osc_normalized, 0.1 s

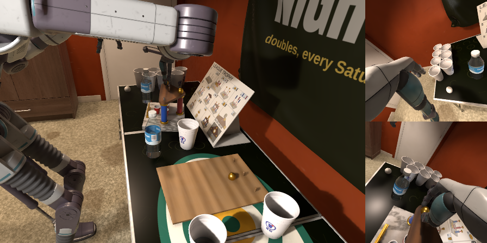R 588 278 184, 0 1 -100, 37 93 1, 17, tips 20 39 153, 33 76 155, 9 77 154. L 314 581 284, 2 2 -100, -87 -50 -3, 119, tips 21 14 152, 30 -130 154, 6 -130 154. Base. Camera 333 -846 624, 26 81 -52, 96 -28 5

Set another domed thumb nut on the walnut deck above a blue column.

[-0.001, 0.003, -0.002, 0.001, -0.003, -0.220, 0.97, 0.003, 0.007, -0.003, 0.000, 0.000, 0.000, 0.000, 0.000, 0.000, 0.000, 0.000, 0.000, 0.000, 0.000, 0.000, -1.00, 0.000, 0.000, 0.000, 0.000, 0.000, 0.000, 0.000, 0.000, 0.000, 0.000, 0.000, 0.000]
